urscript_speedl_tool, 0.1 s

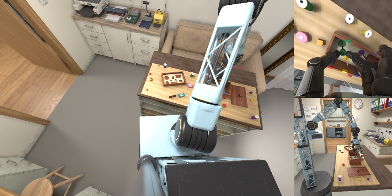R 597 826 578, 6 100 0, 99 -6 13, 15, tips 0 -21 176, 30 110 167, 0 18 179, -30 111 168. Camera 951, 0 90 43, 100 0 0

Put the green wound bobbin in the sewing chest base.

speedl(in_tool([0.002, 0.001, 0.005, 0.00, 0.00, 0.00]), a=5)
rq_move(254)
set_thumb([0.000, 0.000, 0.000])
set_index([0.000, 0.000, 0.000])
set_middle([0.000, 0.000, 0.000])
set_ring([0.000, 0.000, 0.000])
